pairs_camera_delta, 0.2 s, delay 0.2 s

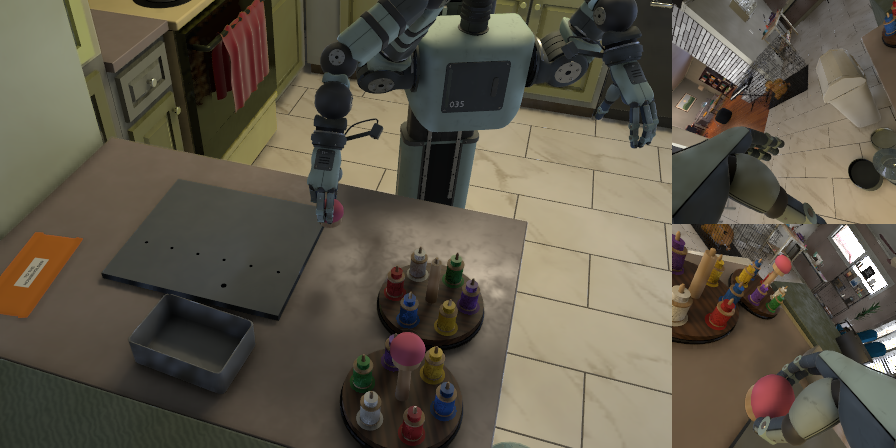R -12 -30 1217, 0 75 66, -21 64 -74, 45, tips 13 10 104, 20 69 105, 6 67 105, -8 35 47. L 511 -174 1161, -1 75 66, -38 -61 70, 81, tips 13 10 103, 18 -89 104, 3 -89 105, -11 -90 102. Base. Camera 910, 0 -75 -66

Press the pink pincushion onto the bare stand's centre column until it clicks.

R: position x=+77 y=+20 z=-57 rotation rx=+0.1 ry=-7.9 rz=-6.7 grip=-15 thumb thumb_x=+1 thumb_y=+14 thumb_z=-2 index index_x=-1 index_y=-7 index_z=-1 middle middle_x=+0 middle_y=-9 middle_z=-2 ring ring_x=+0 ring_y=+0 ring_z=+0 | L: position x=+0 y=+0 z=+0 | base forward=+0 left=+0 turn_left=+0.0
